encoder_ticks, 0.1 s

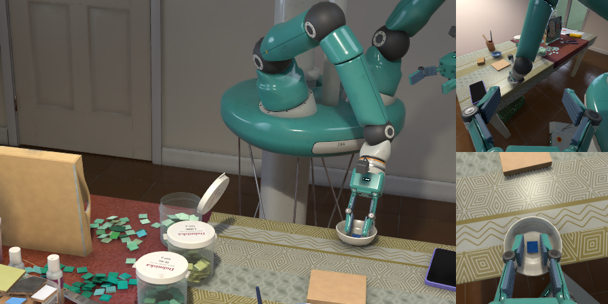R joints -4 56 107 76 -48 143, 571 -242 783, 41 -46 -79, -74 -67 0, 27. L joints 7 19 129 71 57 31, 414 42 1046, 14 -94 -31, -99 -13 -6, 96. Torso joints 539. Camera 1796 -1175 1573, -83 41 -38, 43 90 3
2006,2689,3261,2914,1496,3674,27,2126,2268,3521,2852,2693,2401,96,539

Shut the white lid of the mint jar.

1999,2676,3271,2925,1495,3669,27,2126,2268,3521,2852,2694,2400,96,539
